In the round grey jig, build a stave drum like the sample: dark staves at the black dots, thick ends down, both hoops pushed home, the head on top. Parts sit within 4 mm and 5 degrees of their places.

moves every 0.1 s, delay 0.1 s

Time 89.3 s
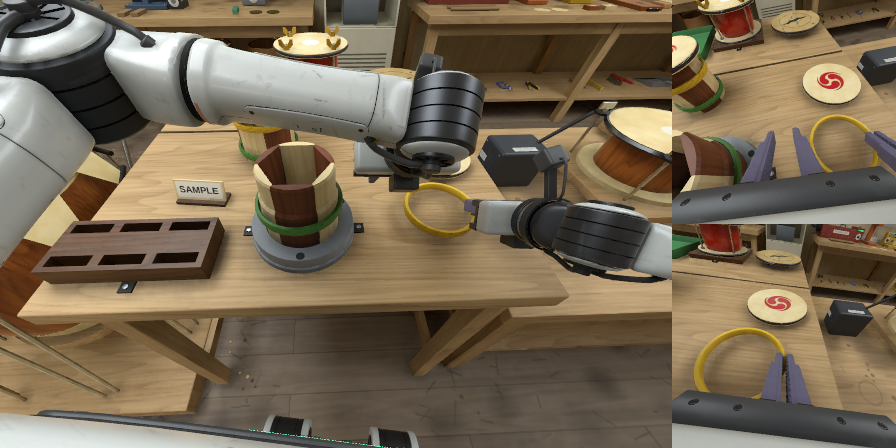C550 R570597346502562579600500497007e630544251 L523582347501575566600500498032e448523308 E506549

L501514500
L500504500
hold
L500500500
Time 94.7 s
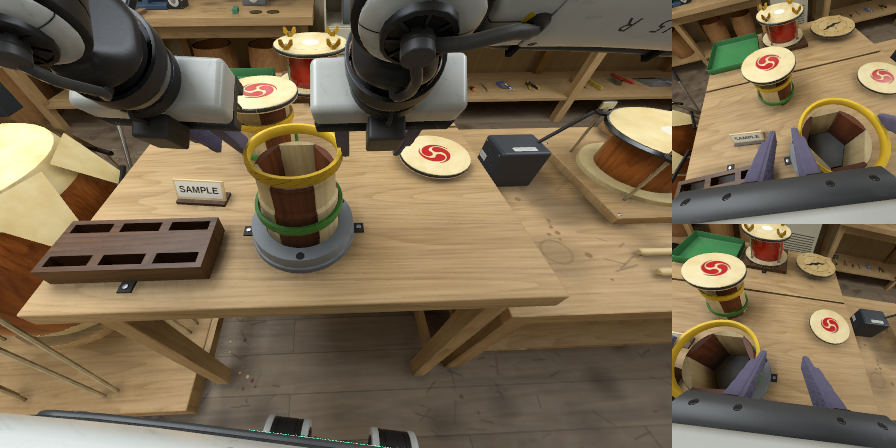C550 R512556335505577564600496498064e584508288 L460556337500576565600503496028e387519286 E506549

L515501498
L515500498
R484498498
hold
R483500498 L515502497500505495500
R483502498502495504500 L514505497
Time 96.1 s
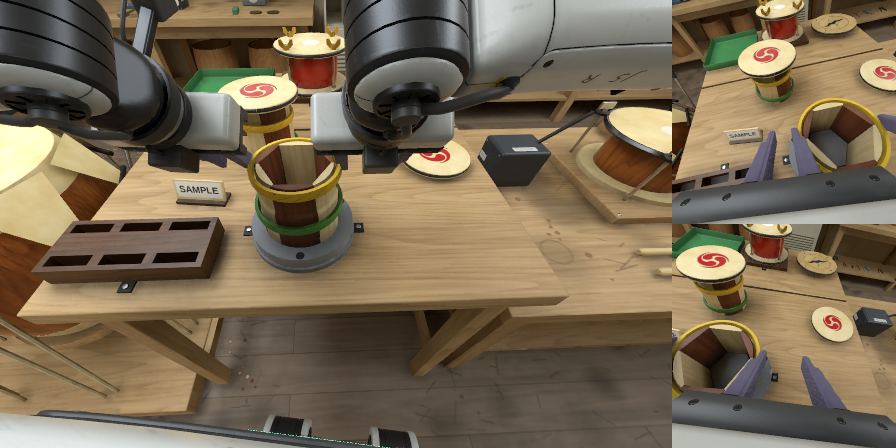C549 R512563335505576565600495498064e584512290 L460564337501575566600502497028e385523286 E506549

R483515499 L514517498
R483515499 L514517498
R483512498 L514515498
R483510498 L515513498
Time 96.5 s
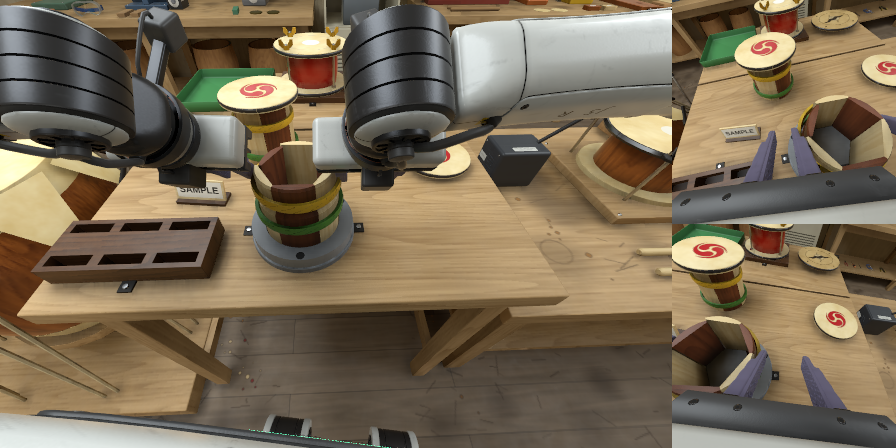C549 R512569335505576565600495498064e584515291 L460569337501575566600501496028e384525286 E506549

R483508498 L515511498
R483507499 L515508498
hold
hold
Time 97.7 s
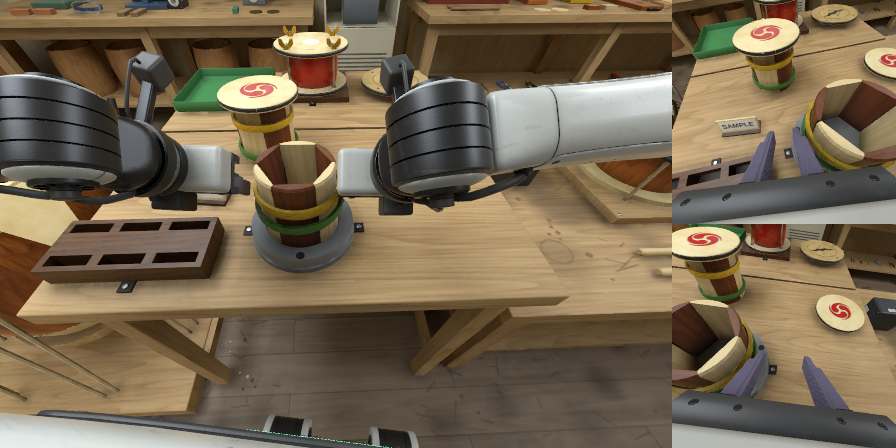C550 R516577333498576566600502501068e593520289 L456577334506575566600497494032e377531278 E506549

R494507499500499501500e497503502 L506507498
R489503500500499501500 L510503499500501499500
R487500500500499502500 L513501499500502498500
R486498499500498503500 L513500499500503498500
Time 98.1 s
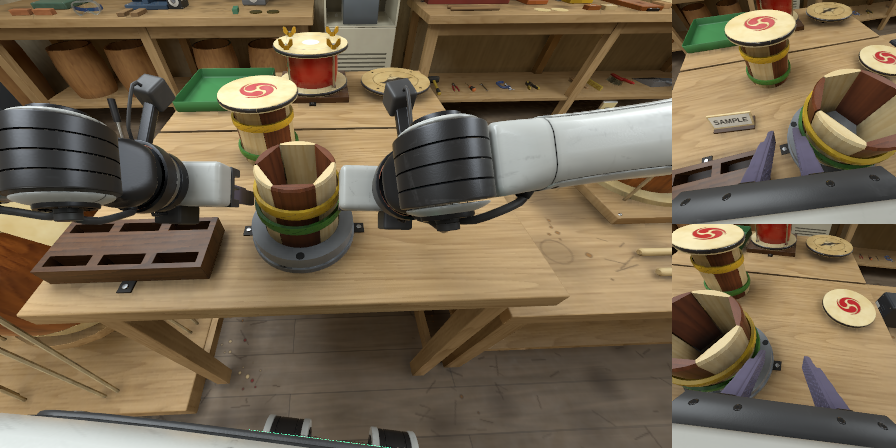C550 R514581332494576565600505503068e593522289 L458580333510575565599494492032e377533277 E506549

R483499499500496504500 L516501498500504497500
R484505499 L516506498e503498504
R485511499 L516512498e502503504
R486517499 L516516497e503507504
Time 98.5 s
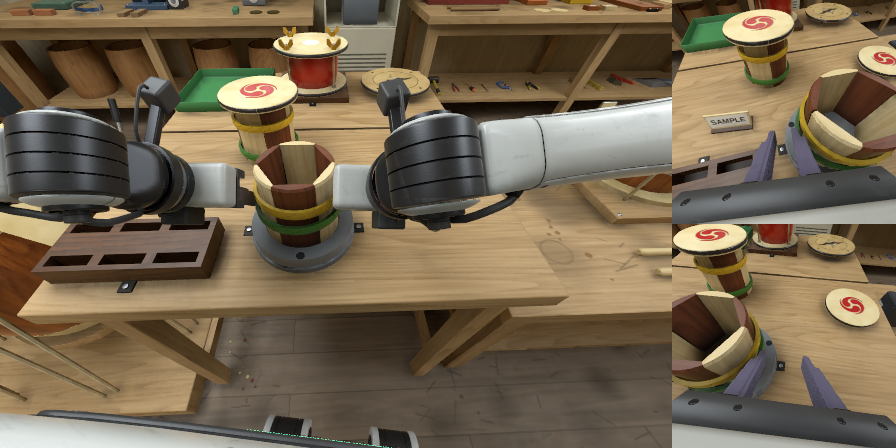C549 R512581332494576565600506502064e592523290 L458581334510575565600494492028e378532279 E506549

R486517499 L516517497
R486517498 L516516497
R486517498 L516517497
R486515499 L516515498
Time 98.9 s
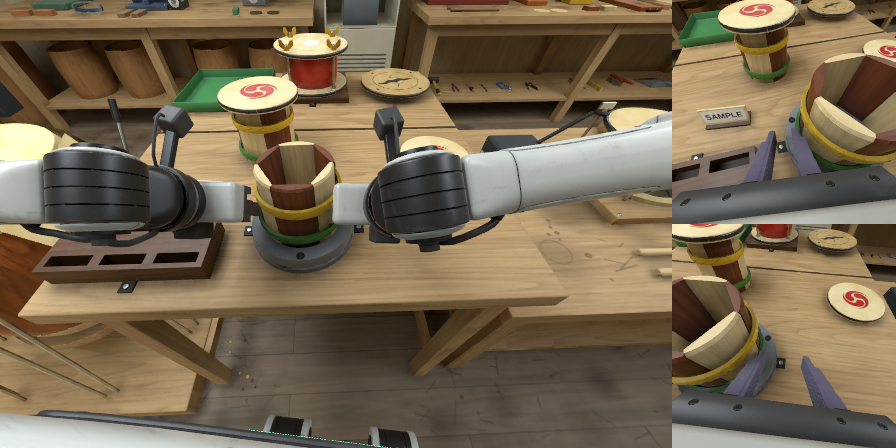C549 R512588332494575565600506502064e591527291 L458588334509575566600494493028e378535280 E506549

R486513499 L515514497
R485508499 L515509497
hold
hold
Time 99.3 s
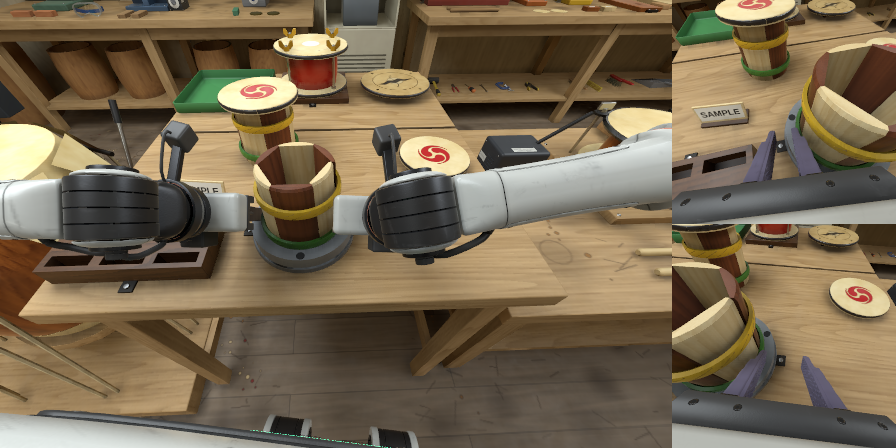C549 R512592332494575566600506502064e591530292 L459591334509574567600494493028e378538280 E506549

R494503499500498501500 L507505498498503499500
R501500499500499500500 L499501499500500500500
R506498499500499500500 L495499500
R510496500e510495494 L491494502
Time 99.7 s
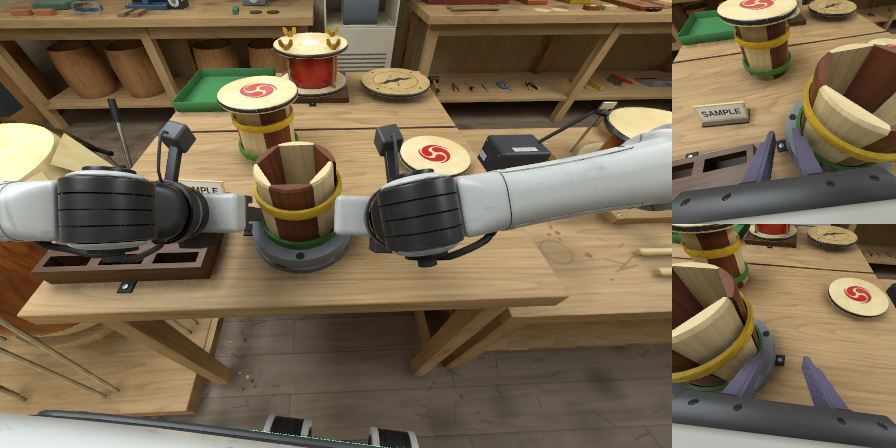C550 R513592331494575566600506502068e592530291 L458591333509573567600494494032e378537279 E506549

R515489504e517490490 L487479507500502500500
R519485508500500500495 L485466513501502500500
R522486512 L484459520502503500500
R524489516500500499492 L486457526503504500503e494486487
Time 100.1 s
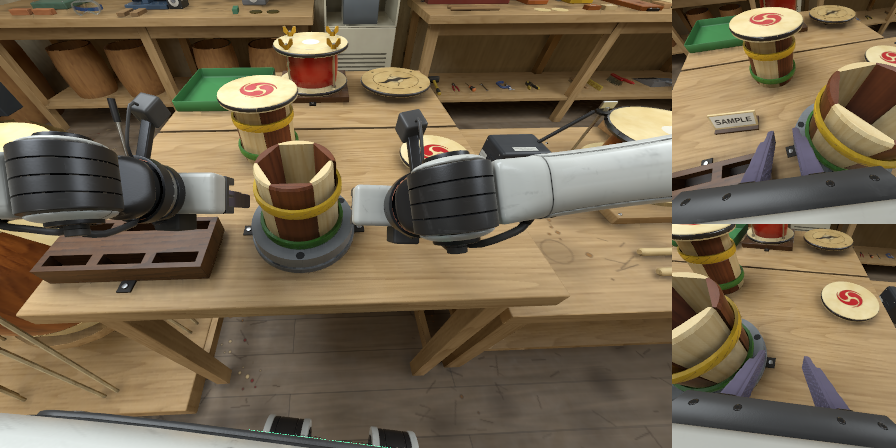C550 R519587333494575566600507502068e598526287 L453582336510573567599493492032e373534272 E506549

R526493518 L495456526504505501500
R528495519500500499495 L508455522506506501504
R529495520501500498500 L526462510507507501500
R528493520501500498495 L540470499508508500500
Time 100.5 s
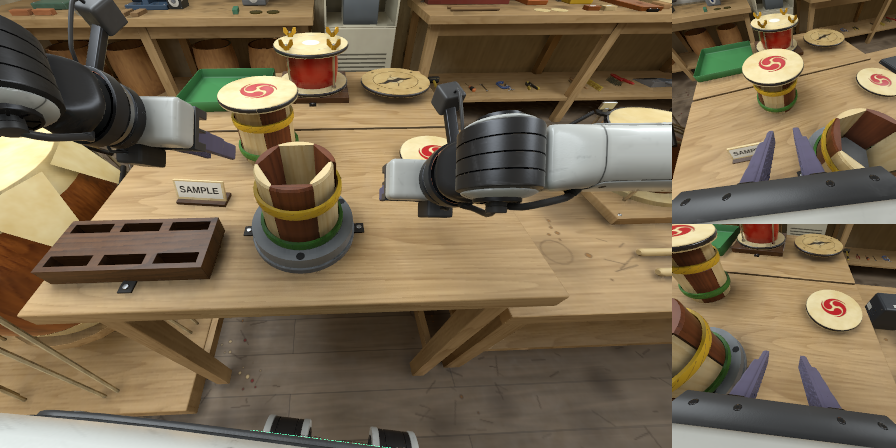C550 R531584341494575566600505502055e608526280 L451563347515569571599495484036e373529271 E506549

R528493519 L547479488507509500500e519486523
R528492518500500499496 L548486480506509500500e520485522
R527493518501500498500 L547492473505509500500
R526494517501501498496 L545498469503510500500
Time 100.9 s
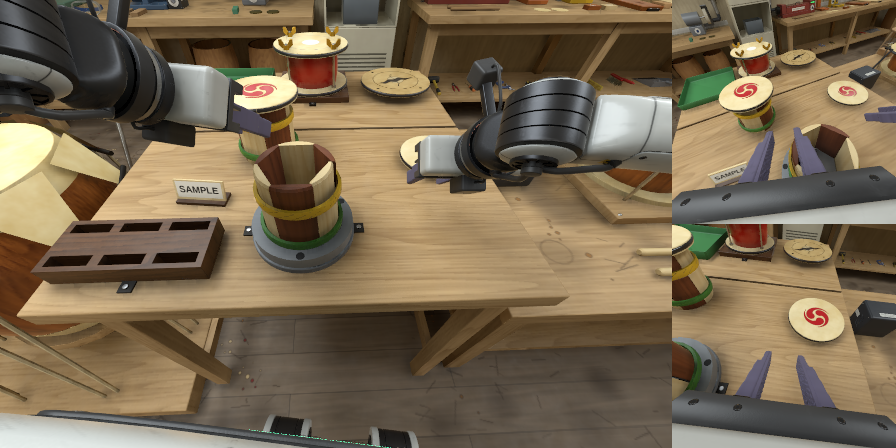C550 R543580350496575566600503503046e615526274 L470552343525562575595498470036e381523281 E506549

R524495516e506497492 L542503469503510500500
R521495514500501499500 L539506473503509499503
R518496511 L531510482501507499500
R514497509 L522513492500504500500e516502514
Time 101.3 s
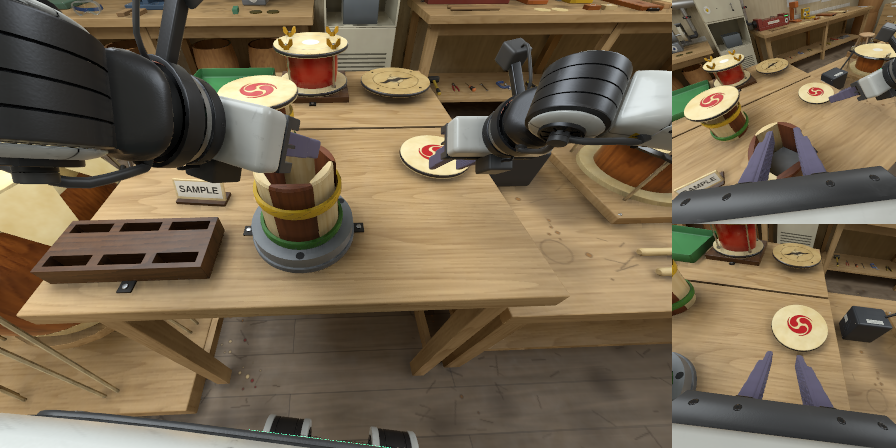C550 R554578357498575566600501501042e618525270 L490553330535558574590500457036e391520291 E506549

R508499505501500499500 L512509498500502500500e508500507
R502500502501500499497
L499500500
hold
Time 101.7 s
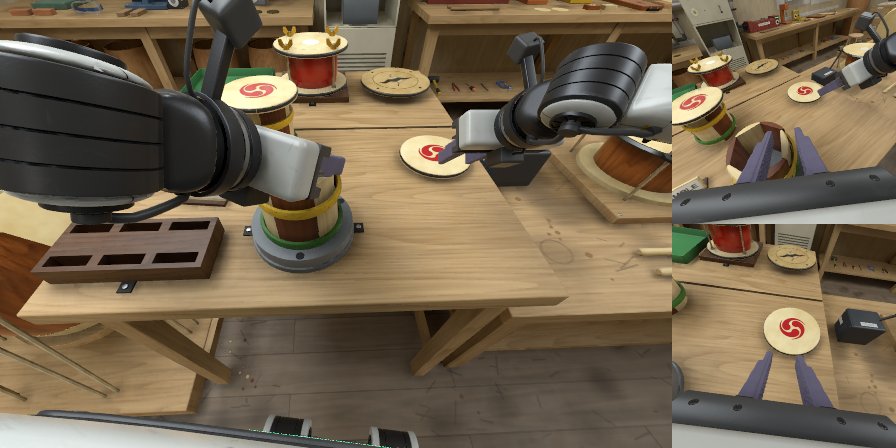C550 R558577359499574567600500501042e619525269 L496556328538557572589500453039e396520294 E506549

hold
hold
L501507503
L502514505500500500489
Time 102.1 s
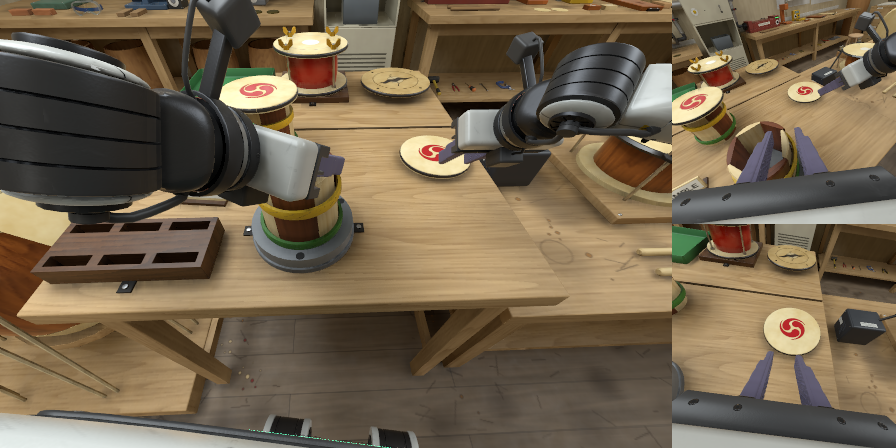C550 R558577359499574567600500501039e619525269 L496557328538557572588500453039e396520294 E506549

R500500500 L503515505
L503512505500500500483
L501509503
L500504502
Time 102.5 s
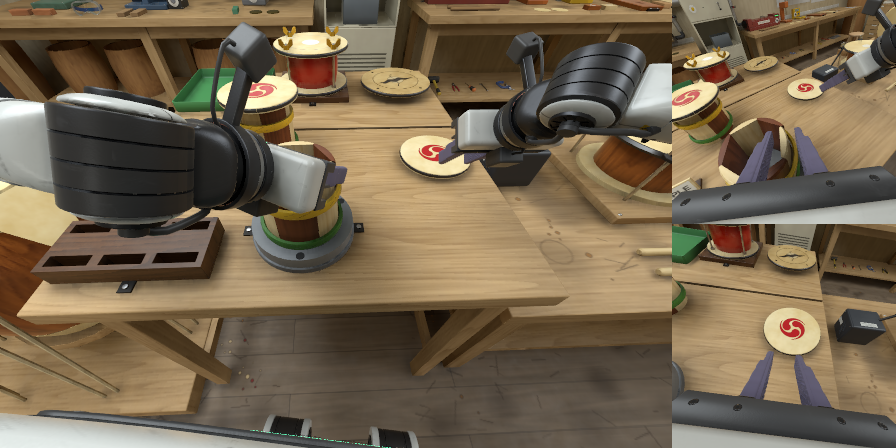C550 R558577359499574567600500501039e619525269 L497563330538558572589500453029e397524296 E506549

hold
hold
L500500500500500500478
hold
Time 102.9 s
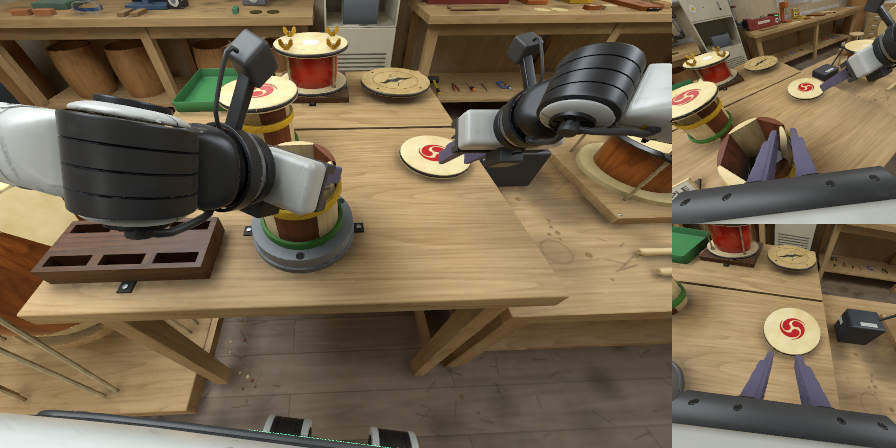C550 R558577359499574567600500501039e619525269 L497563330538557572588500453014e397525296 E506549

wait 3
L500500500
L501500499
L502500498
L502501498
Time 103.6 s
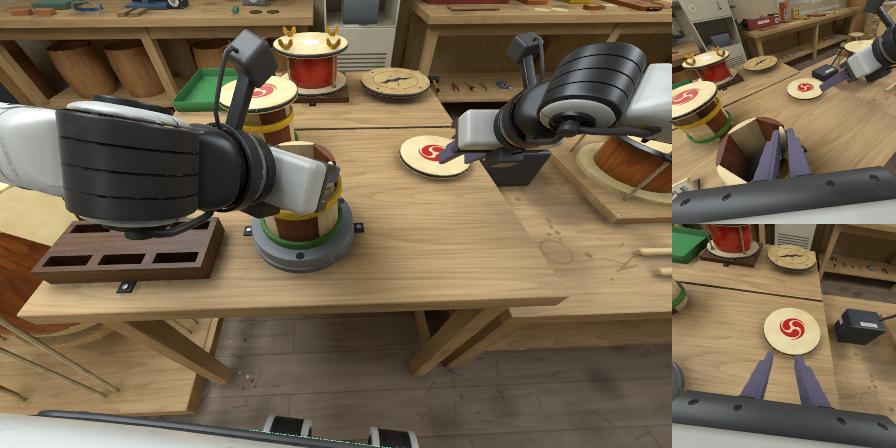C550 R558577359499574567600500501039e619525269 L497563330539557572589499453013e397525296 E506549

hold
L501501499500500500500
hold
hold
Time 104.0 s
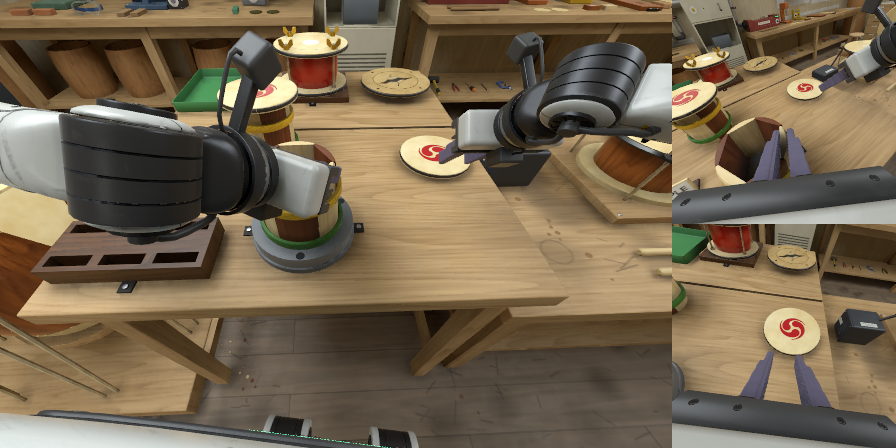C550 R558577359499574567600500501039e619525269 L498563330538557573589500454013e398525297 E506549

L500501500500500500513
hold
hold
hold
hold
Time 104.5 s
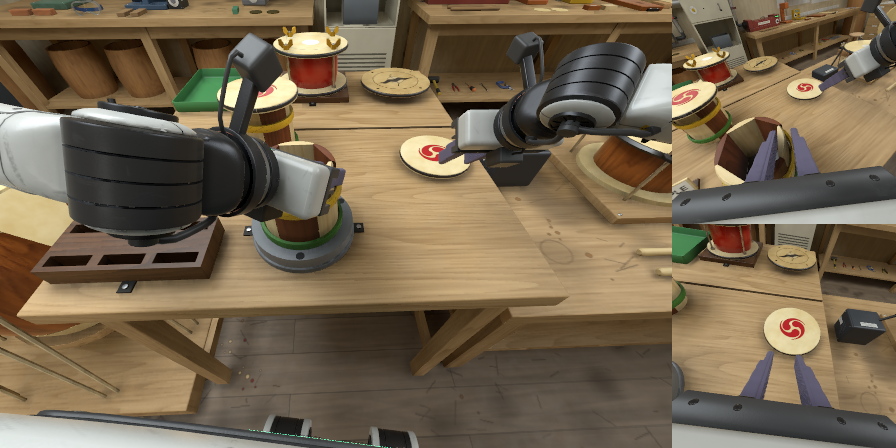C550 R558577359499574567600500501039e619525269 L498563329538557573589500454026e398525297 E506549

hold
L500498500
L500489500
L500479500
L500473500e499481495
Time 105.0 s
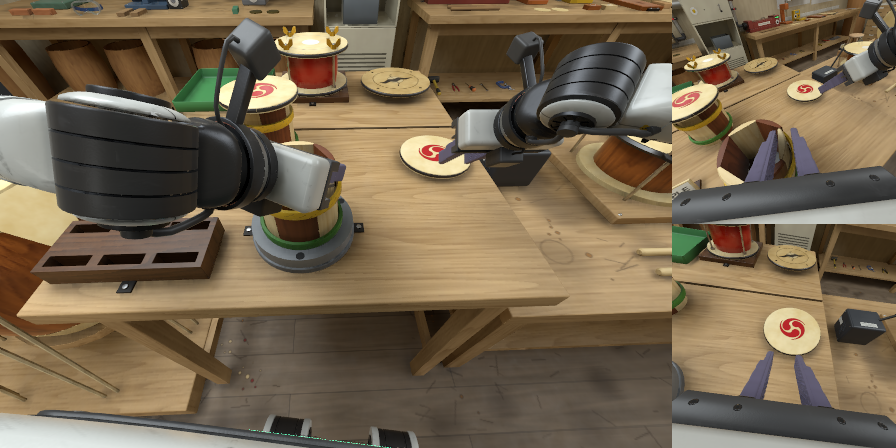C550 R558577359499574567600500501039e619525269 L498560329538557573589500454026e398524296 E506549

L500472500
L500482500
hold
hold
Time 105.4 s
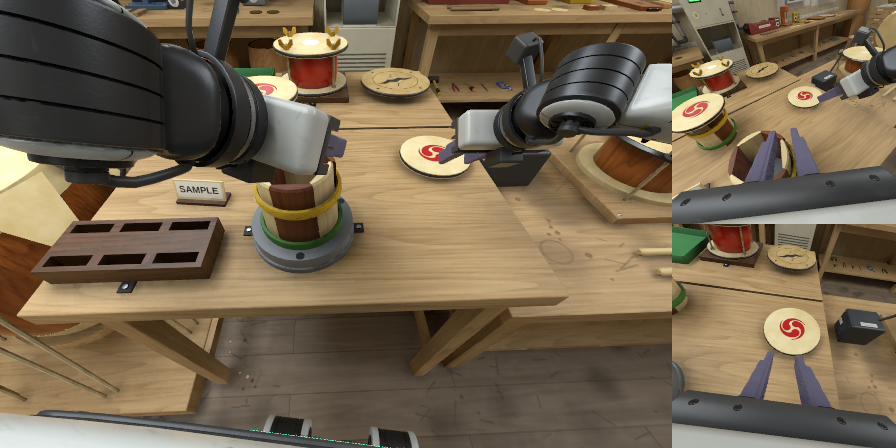C550 R558577359499574567600500501039e619525269 L498551329538557573589500454026e398517295 E506549

hold
hold
B506500494
B513500488
B514500487
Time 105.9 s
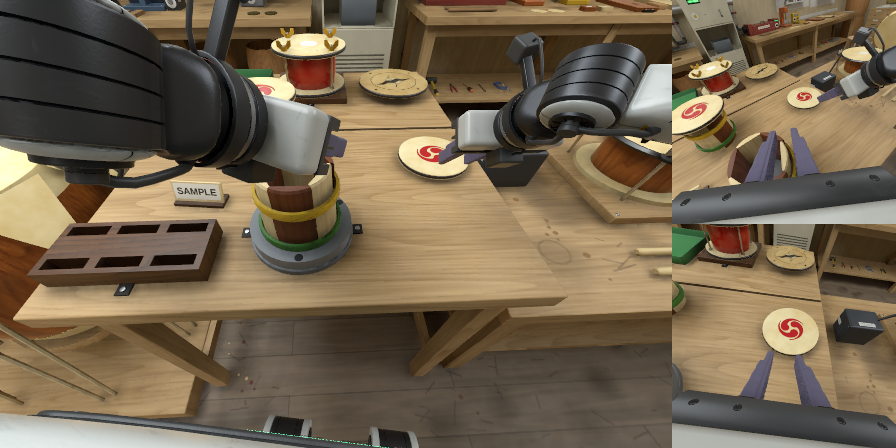C549 R558577359499574567600500501039e619525269 L498551330538557573589500454026e398517294 E506549

hold
hold
hold
hold
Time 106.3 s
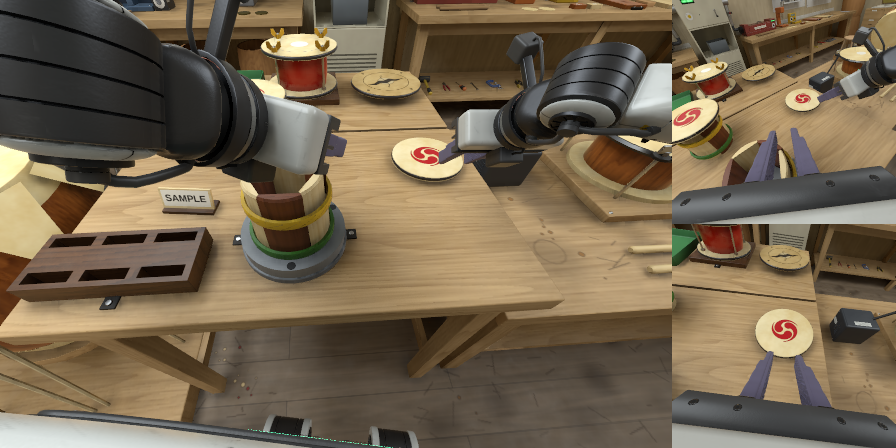C549 R558577359499574567600500501039e619525269 L498551330538557573589500454026e398517295 E506549

hold
hold
R507502507 L504503515499498501507
R515505515499500500497 L508506531498495501517
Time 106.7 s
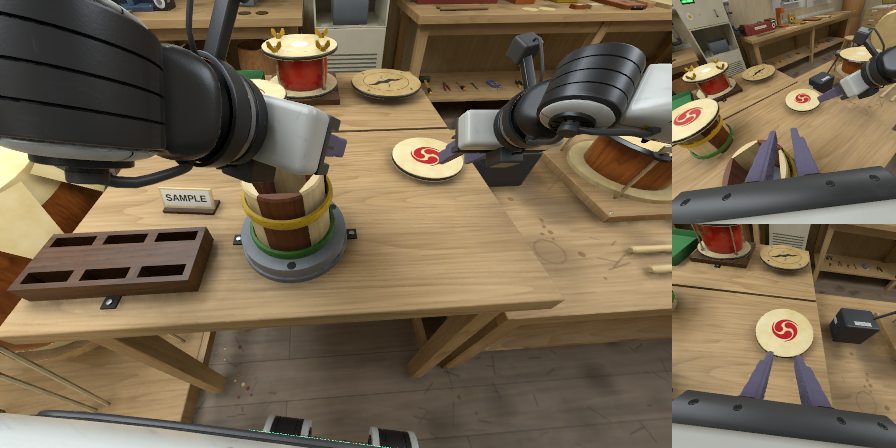C550 R558577360499574567600500501039e619525269 L498551330538557573589500454026e398517295 E506549

R520508520 L511510541497493501500
R520507522499499500500 L512512544497492502527e525502514
R522507523 L512514545496491502500e529502514
R523508523500499500497 L513518544496490501512e532505514
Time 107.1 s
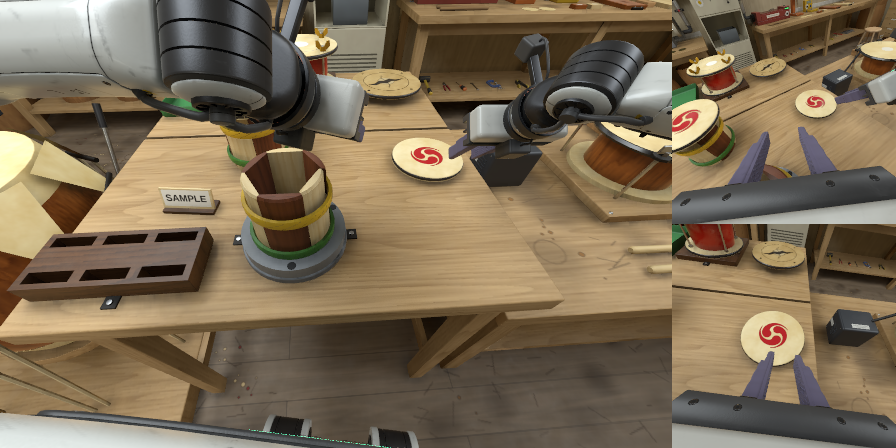C550 R567580369499575566600500502036e619527269 L503556349528562574593500464053e407519300 E506549

R523508523499499500500 L513522542495489501500
R524507524499499500500 L513524540495489501512
R525506524500499500500 L513527539495488501500
R525504523 L513529538494488501512
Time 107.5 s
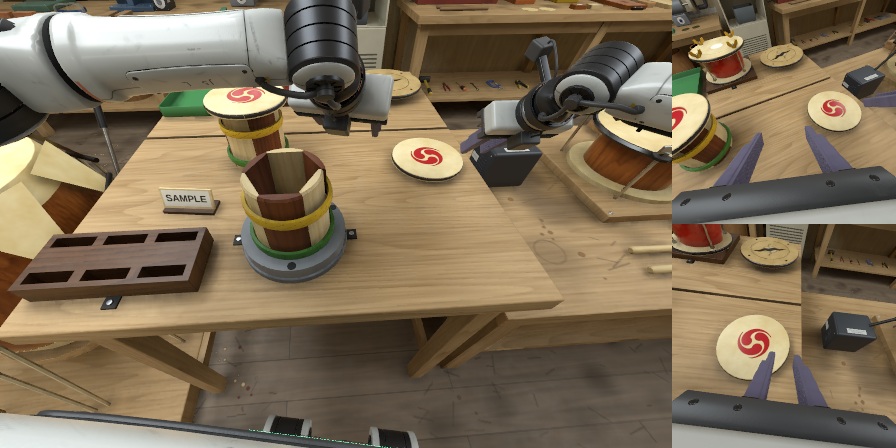C550 R578584379498576564600500504033e618529271 L508566367514568572598500481077e422522306 E506549

R523504522500499500500 L512531536494488500500
R521506521 L511532535495489500509
R517508519 L510533532496491500500
R514510517500500500497 L508532527497493500500
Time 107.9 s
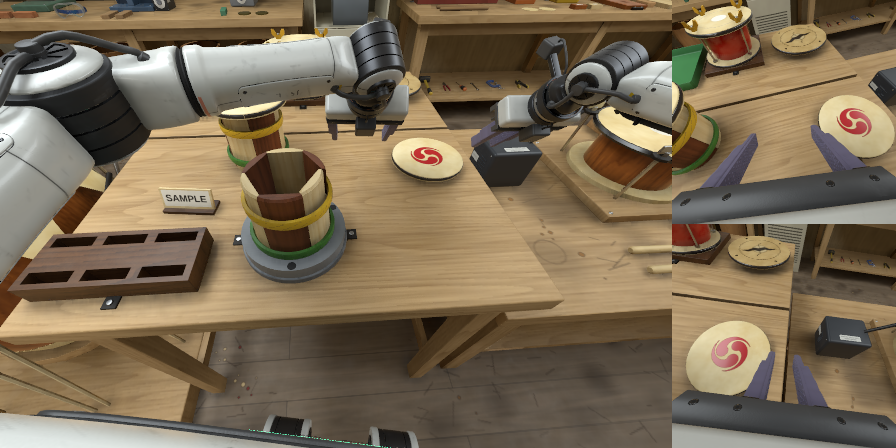C550 R587586389497577564600500505033e615532274 L513580383501575566600500498098e441529309 E506549

R508511513 L506528519499495499500
R504512509 L504523512
R501507505 L502513505
L501503502500500500500
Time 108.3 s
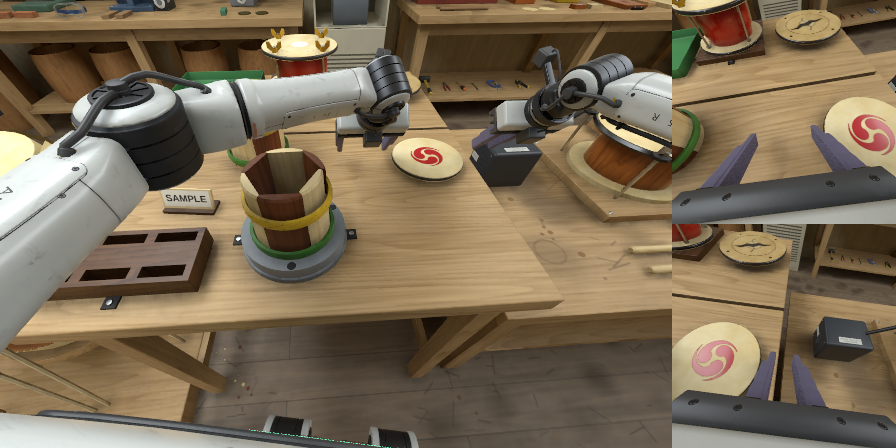C550 R590591394496577564600501505030e611535278 L515591391497576564600500505098e453536308 E506549

R500500499
hold
hold
R500500500 L500500500
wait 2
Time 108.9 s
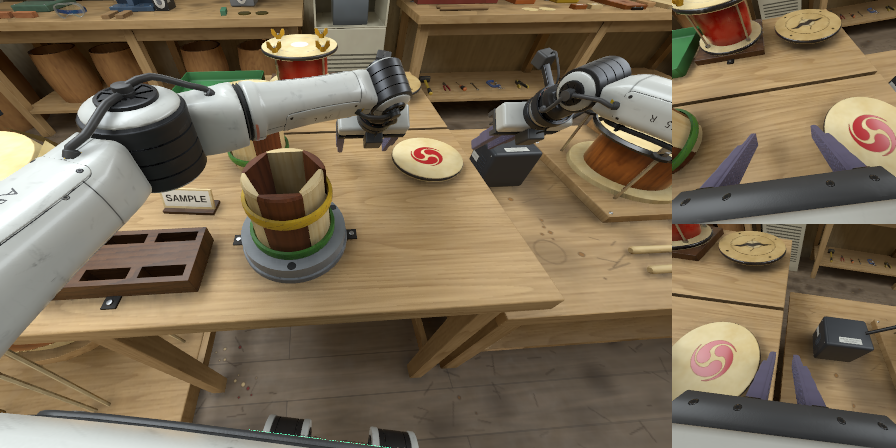C550 R590591394496577564600500505030e611535278 L516592391497576564600500505098e454536308 E506549

R498508500 L503508500
R495515500 L505515500
R494517500 L506517500
R494513500 L506514500
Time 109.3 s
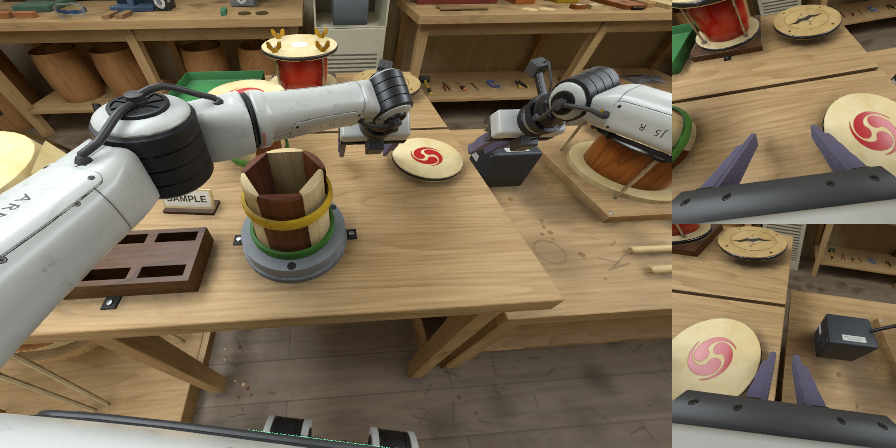C550 R589596394497577564600500505030e611537278 L517596391497577564600500505098e455538308 E506549

R494510500 L506510500
R494507500 L506507500
R493504500500499500500 L507503501500501500500
R491501500500498500500 L510501502500502500500
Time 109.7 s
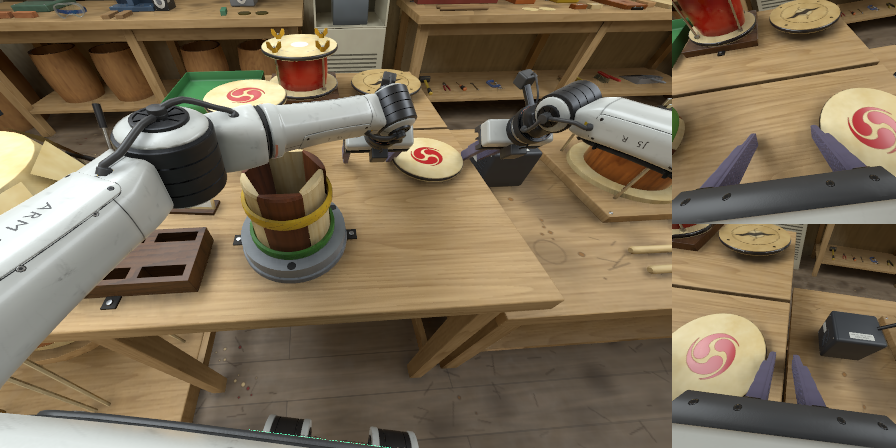C550 R586600394496577564600500505030e610539279 L520600391497577564600500505098e458541307 E506549

R490500500500498500500 L510500502500502500500
R489500500500498500500 L511500500500502500503
R488500500 L511500499500503499503
hold
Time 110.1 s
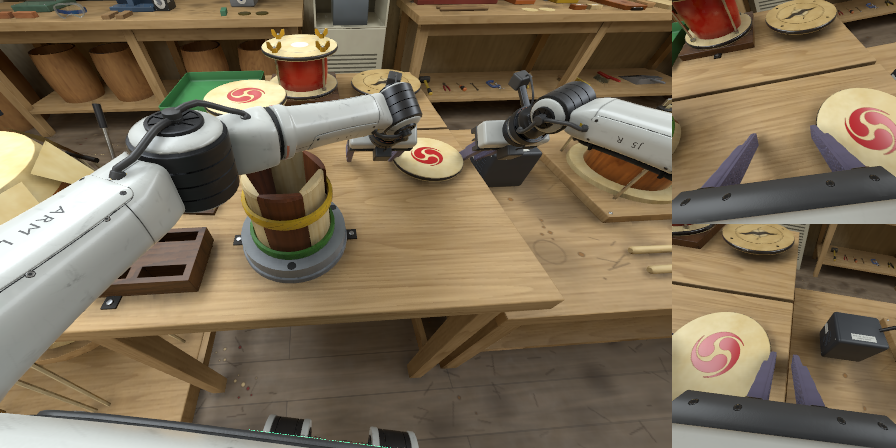C549 R585600394497577564600499506028e610539280 L521600392497577564600501503096e462541306 E506549

hold
hold
hold
R489500500500497502500
hold
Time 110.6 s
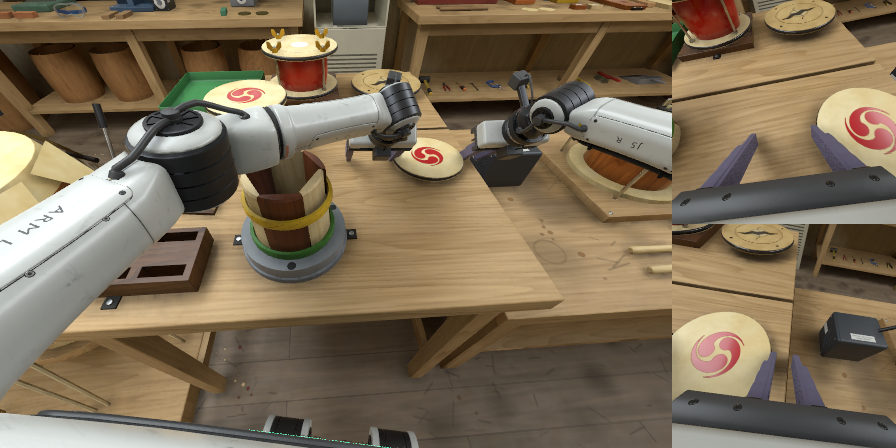C550 R585600394497577564600498506028e610539280 L521600393497576564600501503098e462541306 E506549

hold
R489484501 L510485497
R488467500 L509468497
R485452498e500477499 L507453494500501498500
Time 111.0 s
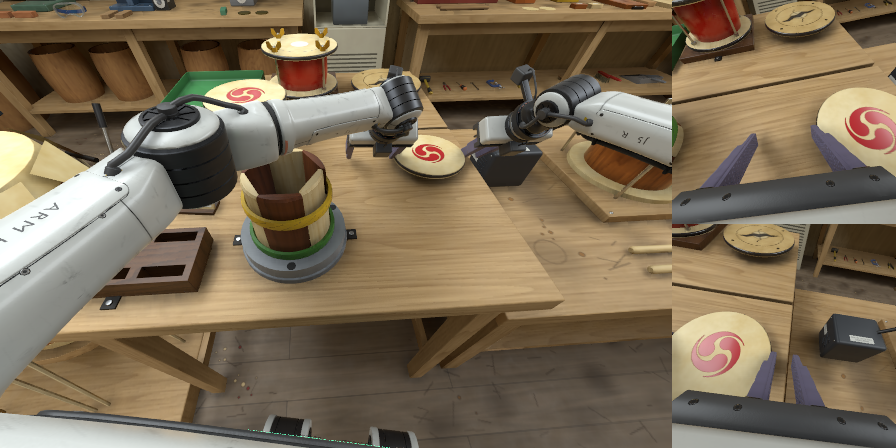C550 R585596394497577564600498507028e610538279 L521596392497577564600502503098e462540306 E506549

R482447496500497502500e500474497 L504448491
R477447492 L498447486500501498500
R471450487500497502500 L492449482
R464455481 L486455477500501497500
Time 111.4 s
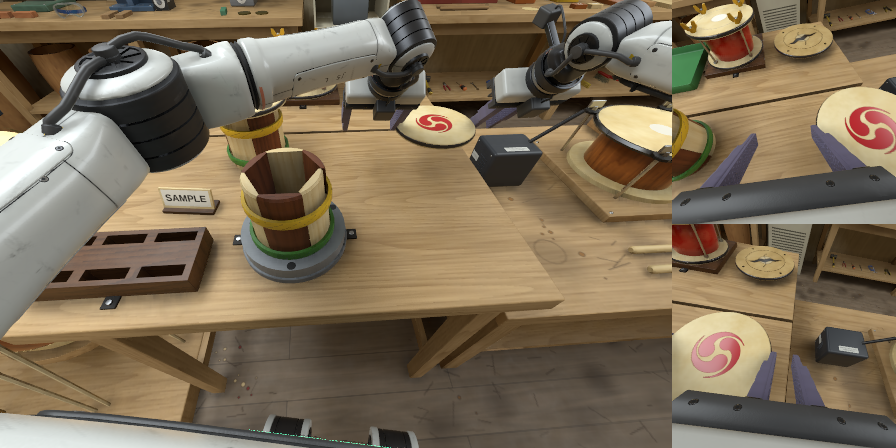C550 R581574392497577564600498508028e610527278 L517574389496576564600502504098e457529307 E506549

R458461477500496502500 L480462472500500497500
R453469473 L475469468
R451475470 L472475467500501498500e456483496
R448481468500496503500 L469482465
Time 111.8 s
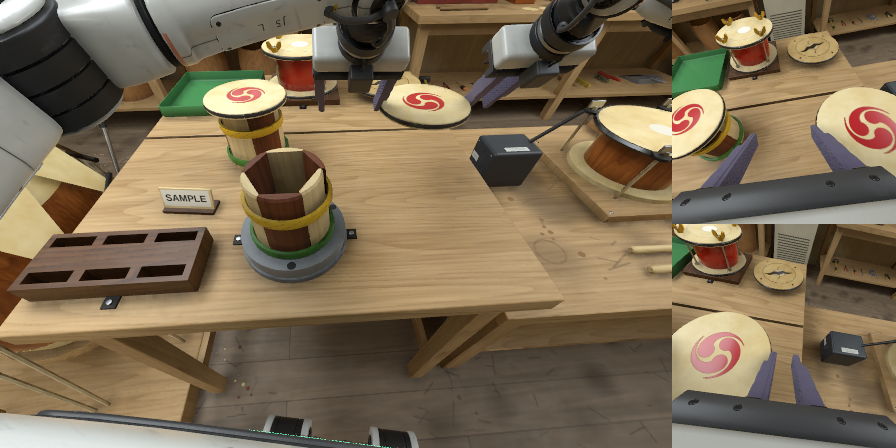C550 R568559381496577564600498509028e611519276 L504559377495576565600502506097e440520308 E506549

R447486467 L468487464500500498500
R446491467500496502500e493486501 L467491464
R446495466500496502500 L467495463
R446497465 L466497463499501498500
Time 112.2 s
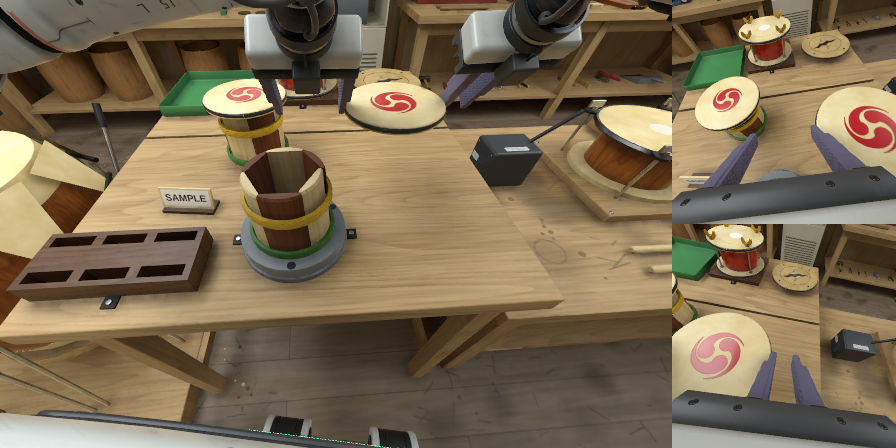C550 R550554368495577564599498511028e610514275 L486554362494576565600502507097e420516304 E506549

R446499465500496503500 L466498464499500498500
R446499465 L466499464
R446498465500496503500 L466499464500500497500
R446498464e477486510 L466499465
